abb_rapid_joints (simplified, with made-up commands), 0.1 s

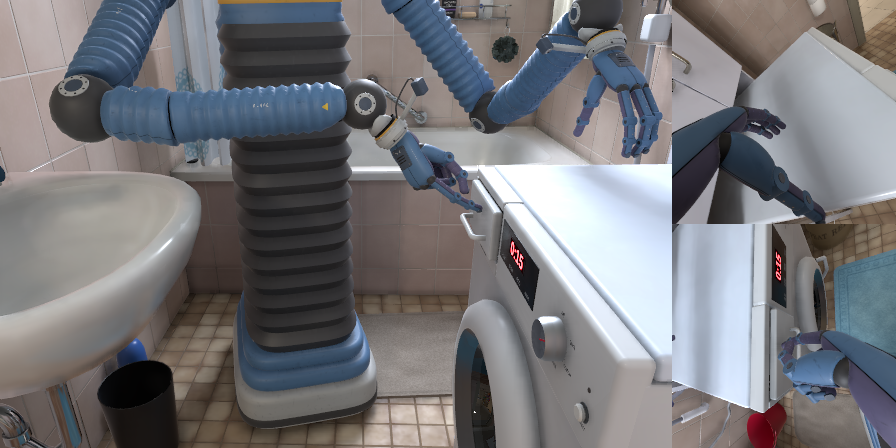R joints 54 20 -84 106 44 -47 146, 542 280 853, -18 95 -27, 61 -11 -78, 0, tips 35 90 107, 29 119 142, 5 31 68, -9 29 61. L joints 7 35 12 118 37 -89 7, 603 509 910, 0 0 -100, -100 0 0, 116, tips 15 27 139, 23 -111 142, 6 -111 142, -11 -111 137. Torso joints 438. Camera 1362 -134 1135, -90 18 -40, 20 98 -2
T_ROB_R: MoveAbsJ [54.4,19.8,-84.3,105.7,44.0,-46.7,145.7], v10, fine, tool0;
T_ROB_R: g_MoveTo 0.0;
T_ROB_R: Set_thumb [34.7,89.9,106.8];
T_ROB_R: Set_index [29.0,119.1,141.8];
T_ROB_R: Set_middle [5.3,30.7,67.7];
T_ROB_R: Set_ring [-9.2,29.0,61.0];
T_ROB_L: MoveAbsJ [7.2,35.5,12.2,117.8,36.6,-89.2,6.8], v10, fine, tool0;
T_ROB_L: g_MoveTo 116.2;
T_ROB_L: Set_thumb [15.1,26.8,138.8];
T_ROB_L: Set_index [23.1,-110.9,142.2];
T_ROB_L: Set_middle [6.0,-110.8,142.1];
T_ROB_L: Set_ring [-10.6,-111.5,137.5];
Set_torso [438.5];

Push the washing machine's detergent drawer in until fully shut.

T_ROB_R: MoveAbsJ [54.6,18.0,-84.4,103.8,43.9,-45.8,145.7], v150, fine, tool0;
T_ROB_R: Set_thumb [35.2,89.9,107.6];
T_ROB_R: Set_index [30.5,117.4,142.5];
T_ROB_R: Set_middle [5.4,30.2,68.5];
T_ROB_R: Set_ring [-9.2,29.0,60.9];
T_ROB_L: MoveAbsJ [7.3,35.5,12.2,117.8,36.6,-89.3,6.9], v10, fine, tool0;
Set_torso [437.6];
